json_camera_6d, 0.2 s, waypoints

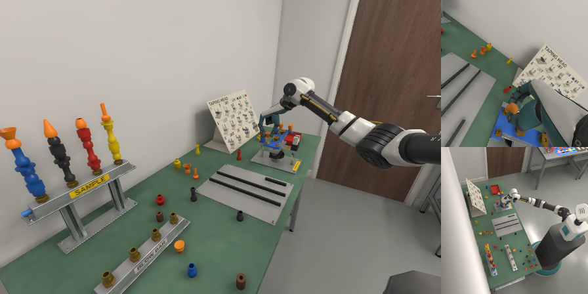R 205 -59 847, 1 90 44, -80 -26 54, 15, tips 15 31 124, 24 61 125, 7 62 125, -10 43 56, -22 42 51. Base. Camera 510, -1 -90 -44
{"arm": {"position": [0.205, -0.059, 0.847], "rotation": [-0.604, 0.357, -0.712, -0.797, -0.263, 0.544], "gripper": 0.015, "thumb": [0.015, 0.031, 0.124], "index": [0.024, 0.061, 0.125], "middle": [0.007, 0.062, 0.125], "ring": [-0.010, 0.043, 0.056], "little": [-0.022, 0.042, 0.051]}, "base": [0.000, 0.000, 0.000]}

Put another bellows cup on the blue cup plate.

{"arm": {"position": [0.204, -0.055, 0.851], "rotation": [-0.604, 0.357, -0.713, -0.797, -0.263, 0.544], "gripper": 0.001, "thumb": [0.016, 0.041, 0.121], "index": [0.023, 0.056, 0.123], "middle": [0.006, 0.057, 0.123], "ring": [-0.010, 0.043, 0.056], "little": [-0.022, 0.042, 0.050]}, "base": [0.000, 0.000, 0.000]}
